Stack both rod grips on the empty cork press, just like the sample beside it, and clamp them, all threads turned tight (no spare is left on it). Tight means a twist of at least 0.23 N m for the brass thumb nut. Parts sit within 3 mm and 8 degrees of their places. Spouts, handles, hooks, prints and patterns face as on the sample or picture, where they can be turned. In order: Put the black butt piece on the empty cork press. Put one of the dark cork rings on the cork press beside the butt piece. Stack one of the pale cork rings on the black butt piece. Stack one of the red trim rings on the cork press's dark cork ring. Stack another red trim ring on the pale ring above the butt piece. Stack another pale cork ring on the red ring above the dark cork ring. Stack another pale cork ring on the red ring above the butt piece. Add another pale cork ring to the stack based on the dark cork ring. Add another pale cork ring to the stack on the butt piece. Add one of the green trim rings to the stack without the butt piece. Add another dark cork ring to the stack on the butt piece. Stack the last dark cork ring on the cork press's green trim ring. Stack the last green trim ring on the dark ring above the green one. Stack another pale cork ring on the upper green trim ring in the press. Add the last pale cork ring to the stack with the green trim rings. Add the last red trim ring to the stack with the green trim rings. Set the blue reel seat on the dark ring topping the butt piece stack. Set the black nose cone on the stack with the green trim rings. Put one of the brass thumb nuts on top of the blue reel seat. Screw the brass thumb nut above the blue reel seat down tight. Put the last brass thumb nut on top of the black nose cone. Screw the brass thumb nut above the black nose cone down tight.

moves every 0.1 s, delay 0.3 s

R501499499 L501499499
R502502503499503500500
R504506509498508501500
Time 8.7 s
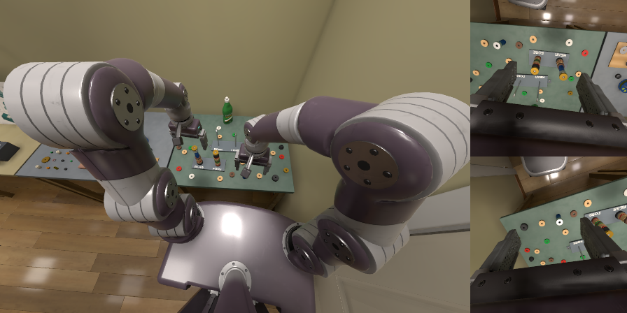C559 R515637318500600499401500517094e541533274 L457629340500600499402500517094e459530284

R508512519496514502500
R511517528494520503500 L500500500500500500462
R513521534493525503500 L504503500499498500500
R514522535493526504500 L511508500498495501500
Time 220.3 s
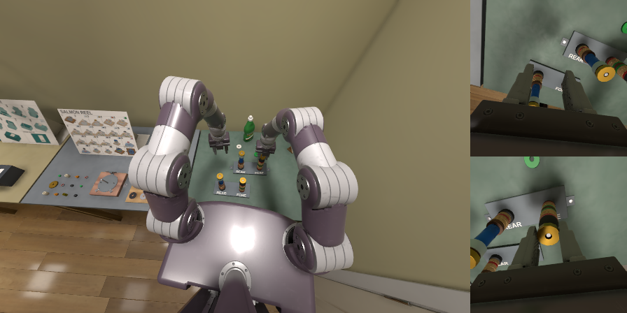C559 R537691364500600500600500493033e543578322 L481674361500600500599500513046e471559322

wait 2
R500499499500524500500
R500499499500547501500
R500499499500557501500
R500499499500557501500
R500499499500557501500
R500500499500558501500
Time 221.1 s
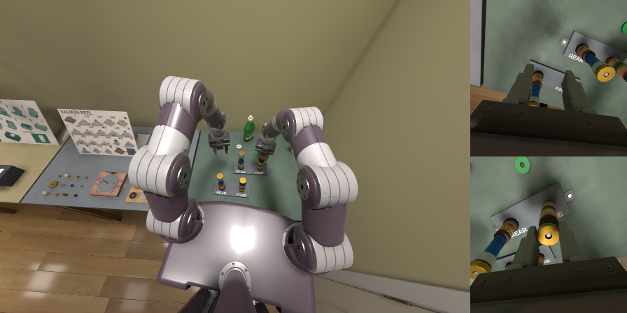C559 R537691364500600500588500452033e543578322 L481674361500600500599500513046e471559322

R500500499500558501500
R500500499500557500500
R500500499500557500500
R500500499500558500500
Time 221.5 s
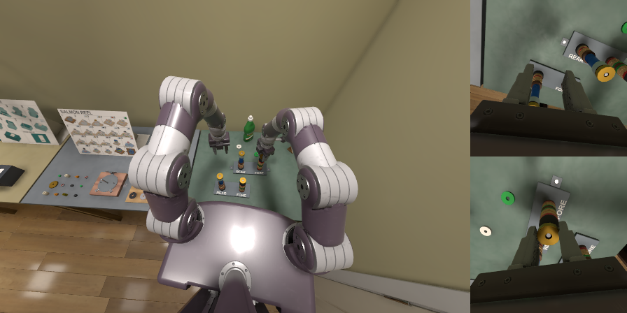C559 R537691364500600500523500403032e543578322 L481674361500600500599500513046e471559322

R500500499500558501500
R500500499500557501500
R500499499500557501500
R500499499500558501500
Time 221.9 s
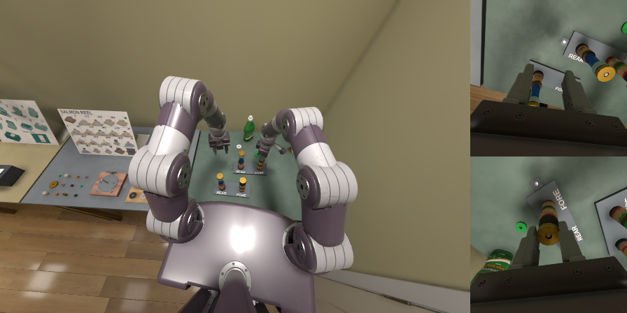C559 R537691364500600500443500418032e543578322 L481674361500600500599500513046e471559322

R500499499500558501500
R500499499500557501500
R500499499500557501500
R500499499500558501500
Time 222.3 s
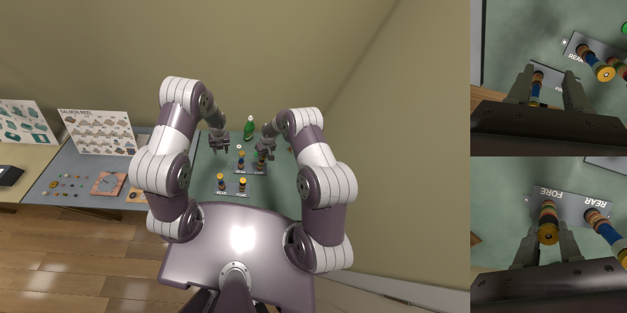C559 R537691364500600500401500487031e543578322 L481674361500600500599500513046e471559322

R500499499500558501500
R500499499501558501500
R500499499501558501500
R500499499501557500500
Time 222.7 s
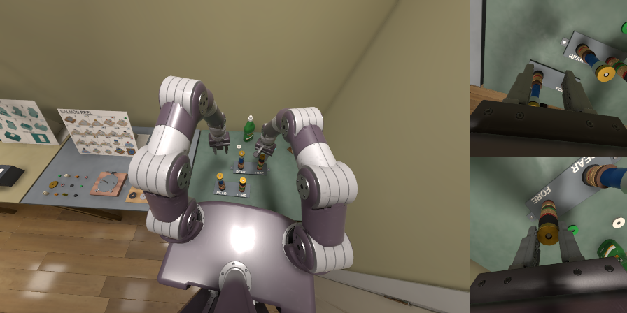C559 R537691364500600499424501565031e543578322 L481674361500600500599500513046e471559322

R500500499501557500500
R500500499501557500500
R500500499501558500500
R500500499501557501500
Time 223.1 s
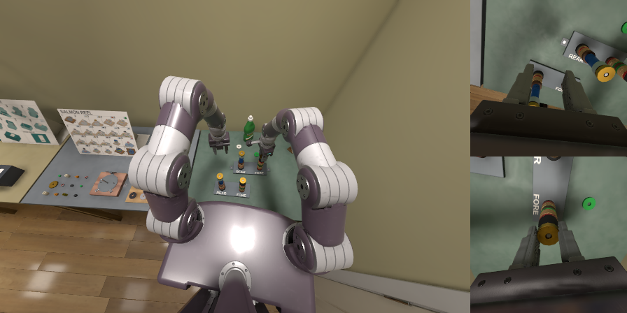C559 R537691364500600499497501600031e543578322 L481674361500600500599500513046e471559322

R500500499501557501500
R500500499500554500512
R500499499500535500500
R500499499
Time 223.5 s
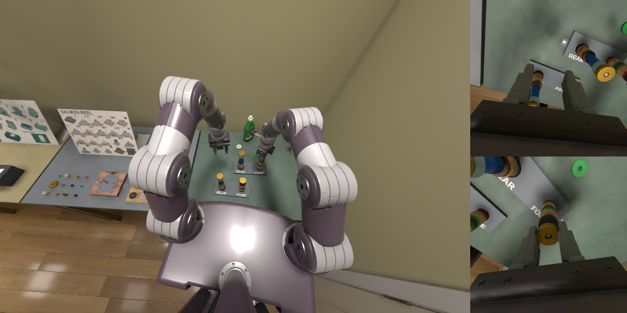C559 R537691364500600500572500569031e543578322 L481674361500600500599500513046e471559322

hold
R500499499500496500500
R500499499500477500500
R500499499500456500500
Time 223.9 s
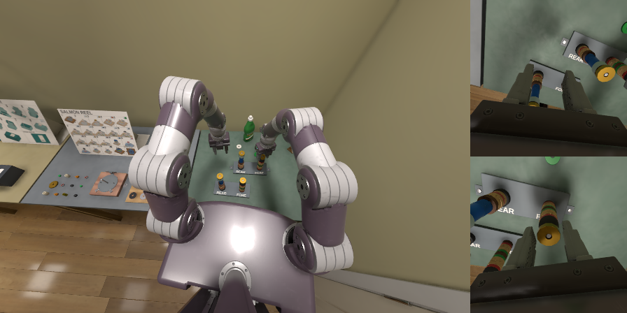C559 R537691364500600500594500534043e543578322 L481674361500600500599500513046e471559322

R500499499500445500500e500498504 Le500501500
R500499499500442500500
R500500499500442500500
R500500499500442500500
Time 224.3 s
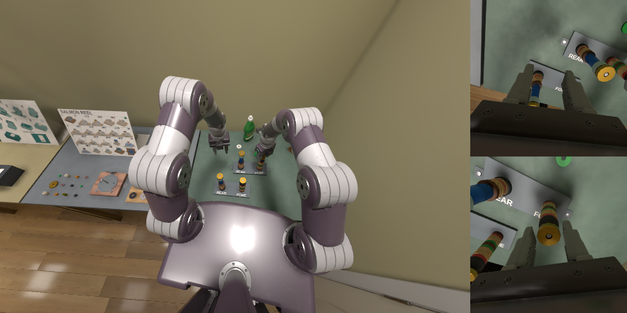C559 R537691364500600500571500570043e543578322 L481674361500600500599500513046e471559322

R501499499501442500500
R501498499501442500500
R500499499500443499500
R500499499500443499500
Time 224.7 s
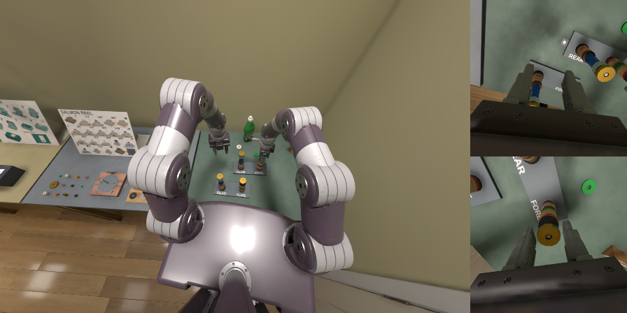C559 R537692364500600500496500600043e543578323 L481674361500600500599500513046e471559322

R500499499500443500500
R500499499500442500500
R500499499500442499500
R500499499500442499500
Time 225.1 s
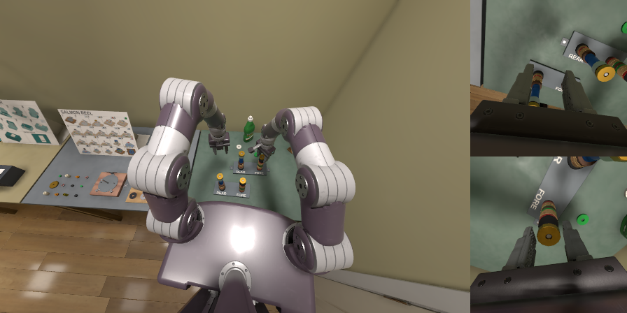C559 R537692364500600500423500564043e543578323 L481674361500600500599500513046e471559322

R500499499500443500500
R500499499500443500500
R501499499500442500500
R501499499500443499500
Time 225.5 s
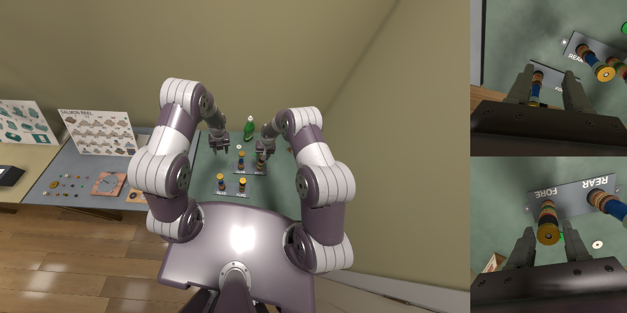C559 R537692364500600500401500485043e543578323 L481674361500600500599500513046e471559322

R500500499500443499500
R500499498500442500500
R500499499500442500500
R500499499501443500500
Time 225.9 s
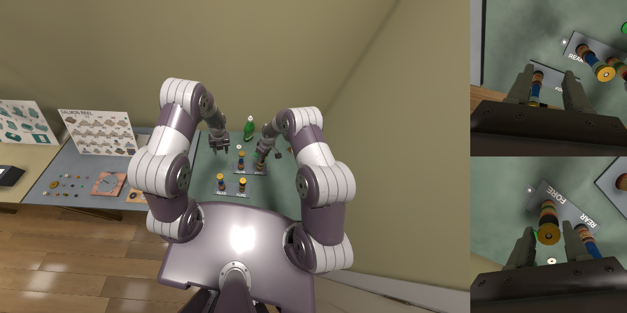C559 R537692364500600500444500417043e543578323 L481674361500600500599500513046e471559322

R500499499501443500500
R500499499500442500500
R500500499500442499500
R500500499500443499500
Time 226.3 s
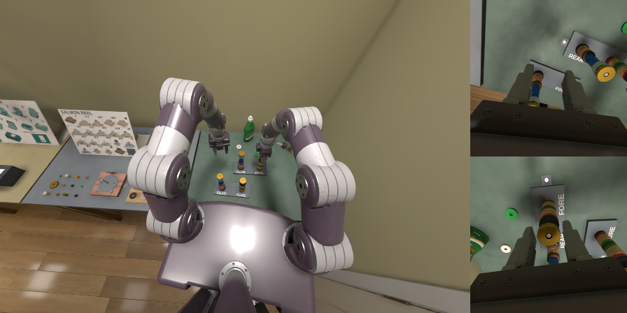C559 R537692364500600500524500403043e543578323 L481674361500600500599500513046e471559322

R500499498500443500500
R500499498500446500500
R501499499501466500500
R501499499501487500500
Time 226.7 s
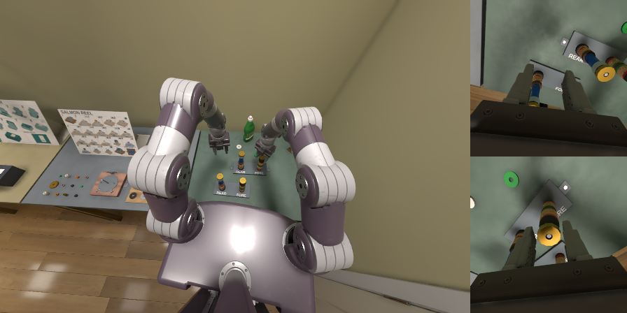C559 R537692364500600500588500453043e543579323 L481674361500600500599500513046e471559322

hold
R500499499500500500485
hold
hold
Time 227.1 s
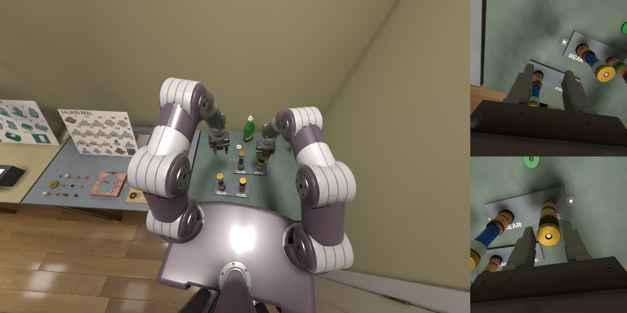C559 R537692364500600500600500493043e543578323 L481674361500600500599500513046e471559322

hold
R500499499500501500495
hold
R500499499500500500500
hold
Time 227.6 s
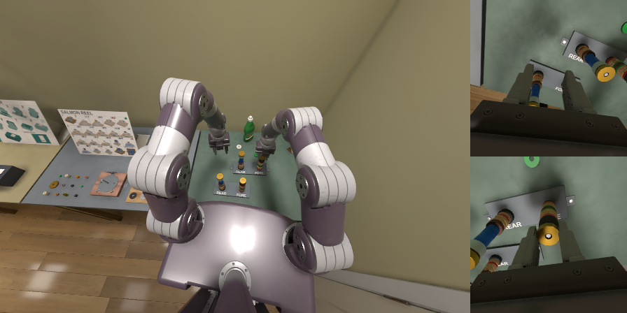C559 R537692364500600500600500492032e543578323 L481674361500600500599500513046e471559322

hold
R500499499500522500500
R500499499500543500500
R500499499500552501500
R500499499500553501500
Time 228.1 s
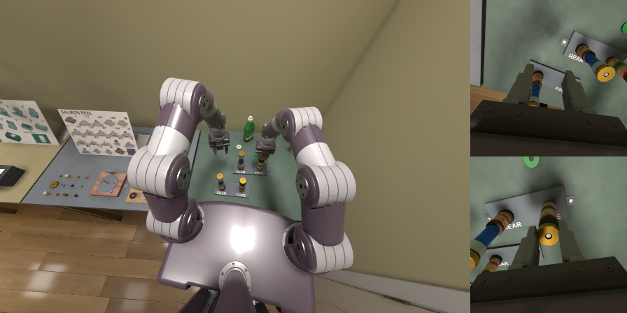C559 R537692364500600500598500481031e543578323 L481674361500600500599500513046e471559322

R500499499500554501500
R500499499500554500500
R500499499500554500500
R500499499500554500500
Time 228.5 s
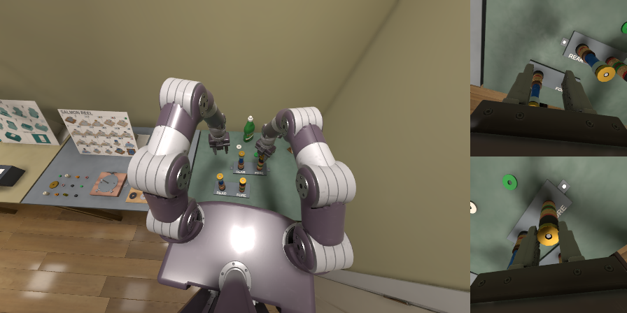C559 R537692364500600500557500418031e543578323 L481674361500600500599500513046e471559322

R500499499500553500500
R500499499500553500500
R500499499501554500500
R500499499501554501500
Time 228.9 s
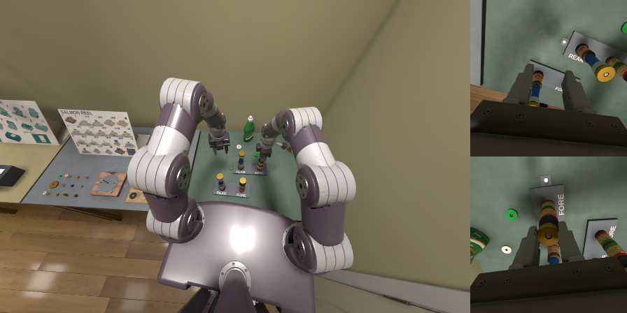C559 R537692364500600500474500403031e543579323 L481674361500600500599500513046e471559322

R500499499500553501500
R500499499500553500500
R500499499500553500500
R500499499500554501500
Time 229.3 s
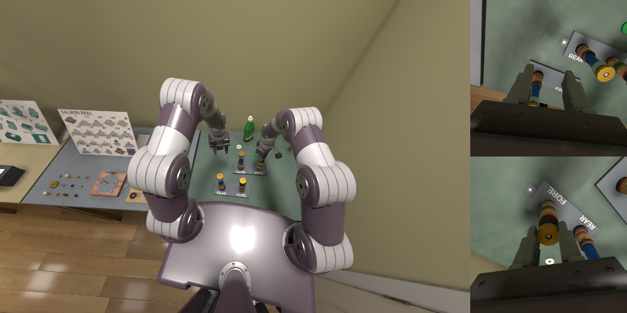C559 R537692364500600500419500442031e543579323 L481674361500600500599500513046e471559322

R500499499500554501500
R500499499500554501500
R500499499500554501500
R500499499501553501500
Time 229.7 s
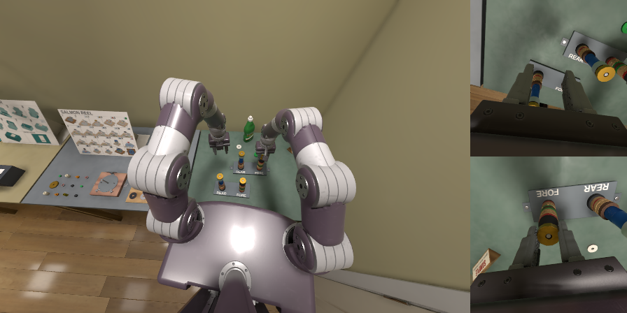C559 R537692364500600500403501525031e543579323 L481674361500600500599500513046e471559322

R500499499501554501500
R500499499501554501500
R500499499501554501500
R500499499501553501500
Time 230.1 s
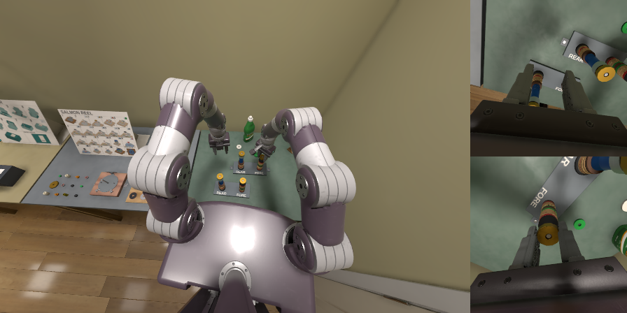C559 R537692364500600499441501581031e543579323 L481674361500600500599500513046e471559322

R500499499501553500500
R500499499501550500500
R500499499501533500500
hold
